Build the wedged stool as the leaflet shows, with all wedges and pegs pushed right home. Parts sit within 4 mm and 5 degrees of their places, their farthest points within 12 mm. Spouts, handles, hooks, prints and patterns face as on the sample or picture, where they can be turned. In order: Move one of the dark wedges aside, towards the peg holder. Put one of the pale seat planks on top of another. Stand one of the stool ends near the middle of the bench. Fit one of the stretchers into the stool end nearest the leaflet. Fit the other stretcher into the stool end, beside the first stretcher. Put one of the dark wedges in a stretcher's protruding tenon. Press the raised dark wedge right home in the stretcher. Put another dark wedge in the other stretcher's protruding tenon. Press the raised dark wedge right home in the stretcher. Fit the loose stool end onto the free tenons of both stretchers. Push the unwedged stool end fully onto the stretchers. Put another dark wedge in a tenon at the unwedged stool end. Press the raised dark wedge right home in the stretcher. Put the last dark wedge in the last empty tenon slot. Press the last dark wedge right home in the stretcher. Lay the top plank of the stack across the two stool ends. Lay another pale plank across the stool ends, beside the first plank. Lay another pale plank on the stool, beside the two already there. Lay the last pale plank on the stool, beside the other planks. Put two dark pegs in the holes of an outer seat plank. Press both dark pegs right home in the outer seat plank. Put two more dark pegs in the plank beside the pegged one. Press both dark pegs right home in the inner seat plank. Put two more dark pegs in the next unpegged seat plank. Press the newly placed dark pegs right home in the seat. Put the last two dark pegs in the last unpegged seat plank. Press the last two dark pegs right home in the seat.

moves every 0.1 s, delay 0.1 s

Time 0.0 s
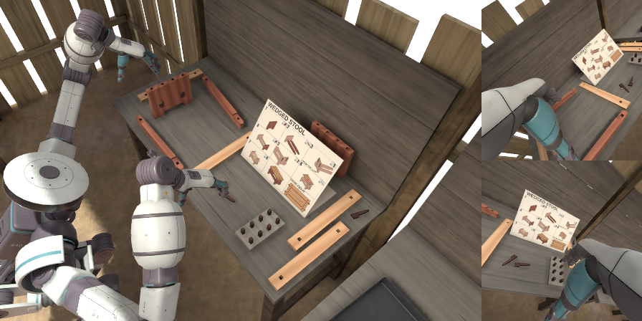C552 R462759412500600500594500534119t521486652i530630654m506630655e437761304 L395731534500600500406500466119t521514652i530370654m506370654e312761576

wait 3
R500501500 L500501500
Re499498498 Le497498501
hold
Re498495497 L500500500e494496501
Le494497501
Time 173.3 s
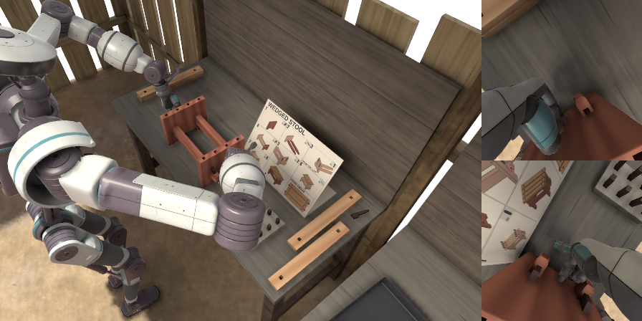C552 R477813480450552569531585458000t581607604i524568656m508555593e494700359 L425811550553551432531414460000t530446600i526440654m508445593e304708595

R492499513503499501500t452443492i501475491 L508502487
R494499509502499501500t452443492i501474490e502499507 L506501491
R499496503t454445493i498474490 L502498497500501499500e502496500
R504492498501499500500t454446494i493474488e496502490 L497492504
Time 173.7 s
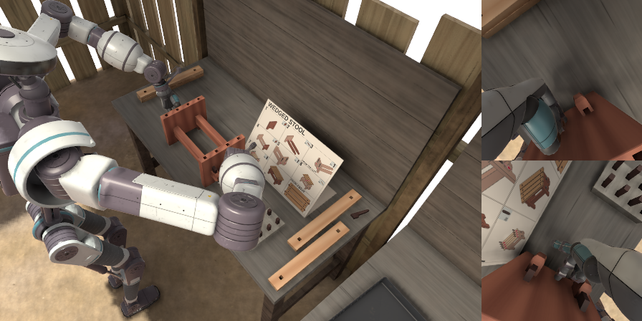C552 R477813480451553569530585457000t582607603i534566656m508555593e494699359 L425811550552550431531414460000t530446600i526440654m508445593e304708595

R507484491t455446494i494476488e492505478 L493482510500500500500
R508477484t453444493i496481490 L488475514
R510466483t453445493i495502500 L488465515i500498501
R510460485t455446494i495511504 L489460514500500500500
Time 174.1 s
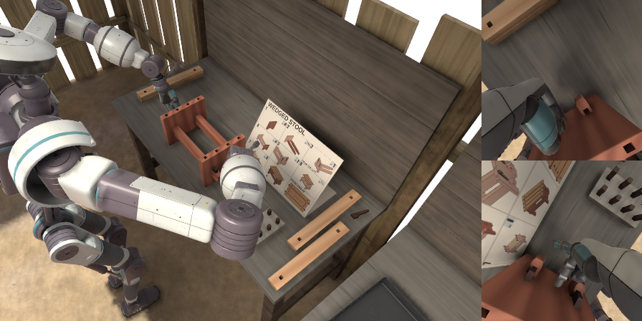C552 R480807477450552569531585458000t582607603i529550649m508555593e491699351 L422804554553551432530414460000t530447600i526441653m508445593e299704594

R510460487t455447494i495512505 L490462513i500499500
R508465489t455446494i496510504e491488480 L492465511
R507473492t453444493i497507502e494489488 L494474509
R505483495t453444492e496494492 L496484506e493492499
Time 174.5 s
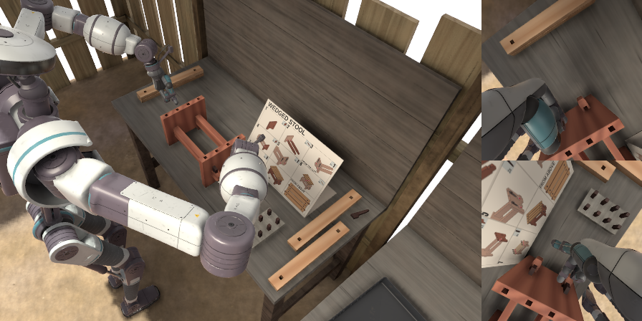C552 R484790471451552570531585458000t582607603i525567656m508555593e487694340 L418788559553551432530414459000t530446600i526441653m508445593e289699593

R502493498t454445493i499501500 L499493503i500499501
Rt454445493 L501497501
Rt454445494 Li499500500
Rt452444492
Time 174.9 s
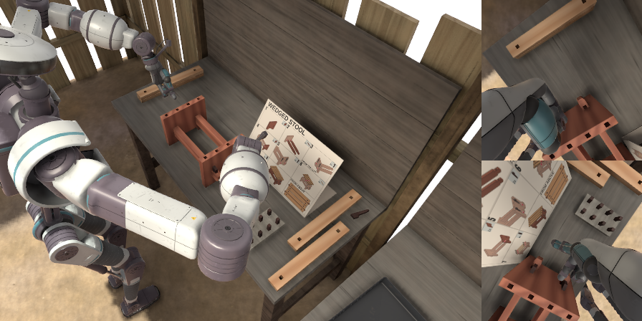C552 R485785469450552569531585458000t582607603i524571657m508555593e486693338 L417783561553551432530414459000t530446600i526440654m508445593e287697593

Rt454445493i500496499 Li500501500
Rt453444505i499506501
R500500500t453439524i497528502
Rt455428535i495548499
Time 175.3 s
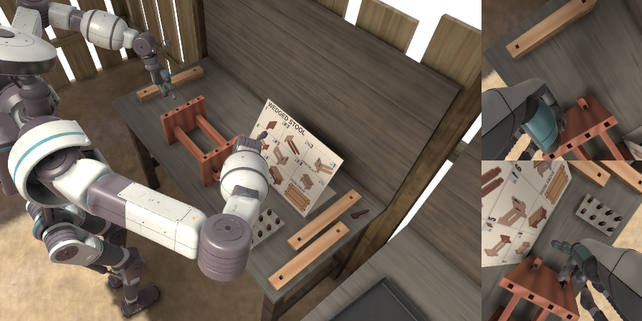C552 R485785469450552569531585458000t580606606i524571657m508555593e486693338 L417783561553551432530414459000t530445600i526440654m508445593e287697593

Rt452404541i497550494
Rt448378543i498535493
Rt444377548
Rt446386535i500509497
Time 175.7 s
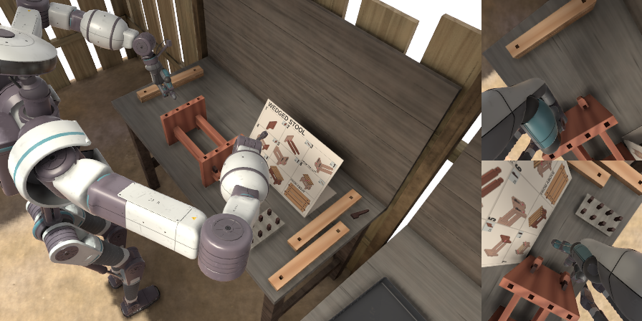C552 R485785469450552569531585458000t583600614i520623655m508555593e486693338 L417783561553551432530414459000t530445600i526440654m508445593e287697593

Rt440443510
Rt482484498i501503499
Rt490496500
hold
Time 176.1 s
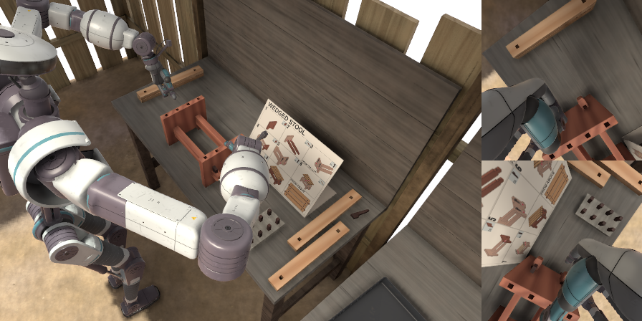C552 R485785469450552569531585458084t531487650i520628653m508555593e486692338 L417783561553551432530414459000t530445600i526440654m508445593e287697593

Rt495501501i501503499
hold
Rt499500501
Rt499499500i500503499
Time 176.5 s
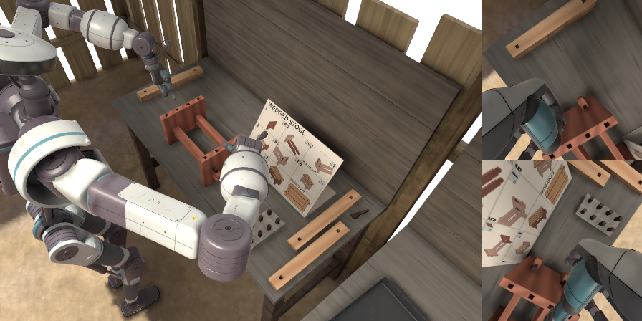C552 R485785469450552569531585458084t523486651i521627653m508555593e486693338 L417783561553551432530414459000t530445600i526440654m508445593e287697593

Li500499501
Rt499500501i500502500 Lt499500514i499486504m500500508
Lt496512538i498464505m499494529
Lt493543550i502445501m498464552
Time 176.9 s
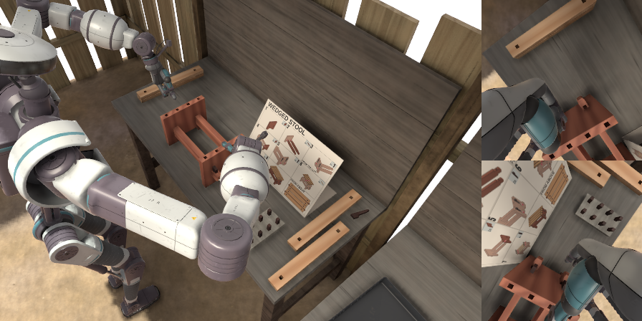C552 R485785469450552569531585458086t522485651i521629653m508555593e486693338 L417783561553551432530414459000t530445603i525436655m508446596e287697593

Lt493563535i504449497m498434549
Lt496553512i503467494m499441526
Lt499527499i503486496m499461505
Lt500510498i502495499m500483500
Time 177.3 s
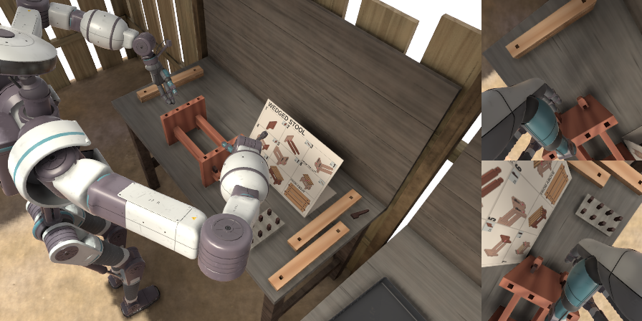C552 R485785469450552569531585458086t521486652i521629652m508555593e486693338 L417783561553551432530414459102t522503654i528375655m506387655e287697593

Lm500492500
hold
hold
L500495500
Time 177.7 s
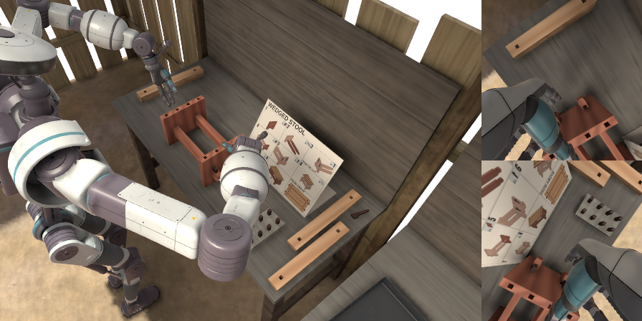C552 R485785469450552569531585458086t521486652i521629652m508555593e486693338 L417783561553551432530414459119t522514652i530370653m506370655e287697593

L500489500
L500481500
L500473500
L500463500
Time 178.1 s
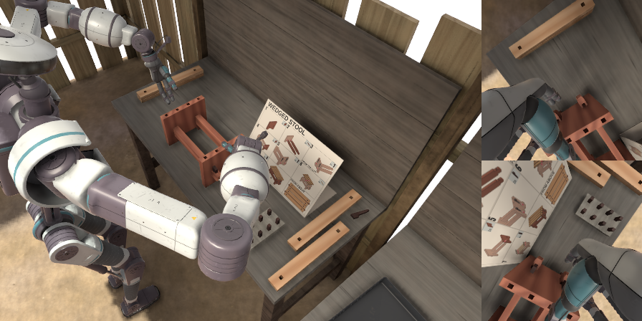C552 R485785469450552569531585458086t521486652i521629652m508555593e486693338 L417778561553551432531414459119t522514652i530370653m506370655e286696592

L500459500
L500462499e496488498
L500468499e497488499
L501477500
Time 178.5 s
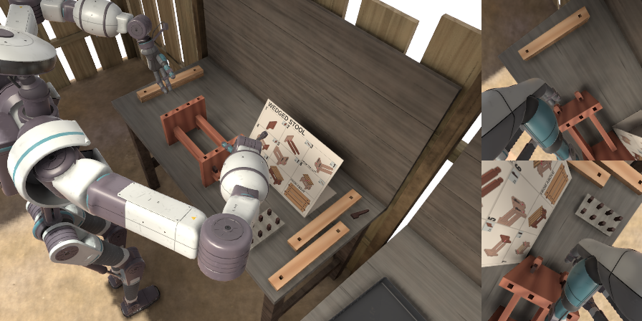C552 R486785469450552569531585458086t521486652i521630652m508555593e486692338 L417761561553551432531414459119t522514652i530370653m506370655e283692592

L500488500
L501492501
R500499500
hold
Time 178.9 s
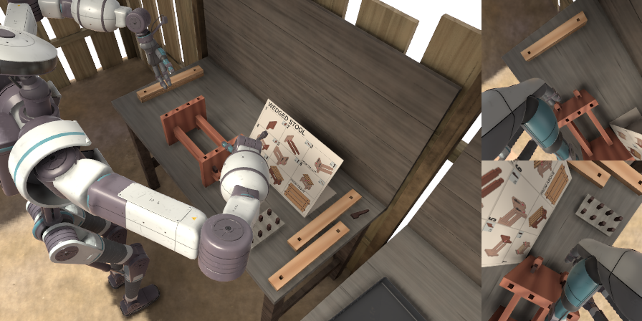C552 R486785469450552569531585458086t521486652i521630652m508555593e486693338 L417756561553551432531414459119t522514652i530370653m506370655e282689591

hold
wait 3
B501498500
B505492500
B510485500
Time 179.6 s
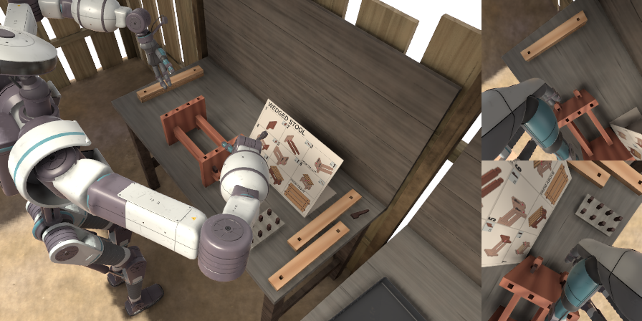C552 R486785469450552569531585458086t521486652i521630652m508555593e486693338 L417756561552551432530414459119t522514652i530370653m506370655e283689591

R503502499500500500500 B514478500
B517472500
B520468501
B521467501
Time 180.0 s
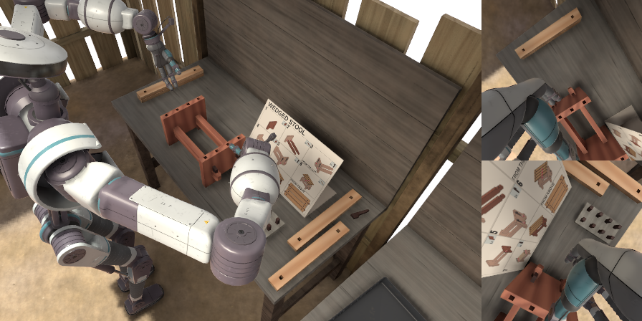C552 R495785466450552569531585458086t521486652i521630652m508555593e496693334 L426756557553551432530414459119t522514652i530370653m506370655e292690588

B520468501
B518471500
B515475500
B511481500
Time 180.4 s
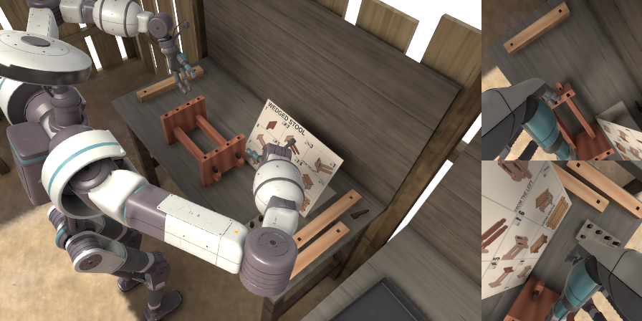C552 R511786461450552569531585458086t521486652i521630652m508555593e511693329 L442756552553551432531414459119t522514652i530370653m506370655e307689582

B507489500
hold
hold
hold
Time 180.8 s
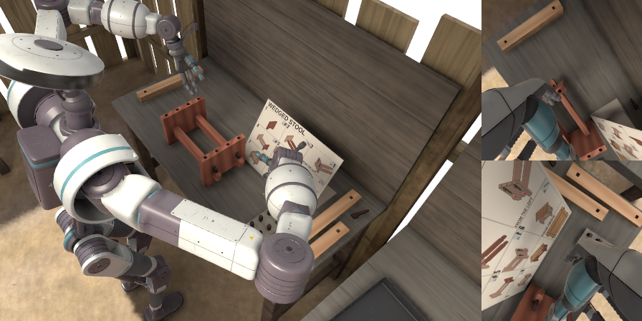C552 R517786458450552569531585458086t521486652i521630652m508555593e517693327 L449756549552551432531414459119t522514652i530370653m506370655e313689580

hold
hold
R502501499
hold
